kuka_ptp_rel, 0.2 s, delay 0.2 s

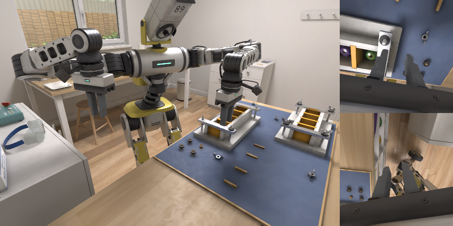R joints 121 80 -98 119 -74 108 92, 330 -350 201, 0 0 -100, -78 -62 0, 22. L joints 102 22 -97 88 -79 89 82, 468 65 128, 0 0 -100, 29 -96 0, 32. Torso joints 370. Base. Camera 904 -432 452, -78 46 -42, 50 86 1

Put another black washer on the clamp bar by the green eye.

R: PTP_REL {A1 -0.01, A2 0.06, A3 -0.01, A4 -0.02, A5 -0.03, A6 -0.01, A7 -0.08}
L: PTP_REL {A1 -2.34, A2 -6.30, A3 -0.91, A4 -3.59, A5 -1.48, A6 -2.00, A7 2.67}
L: GRIP(34.5)
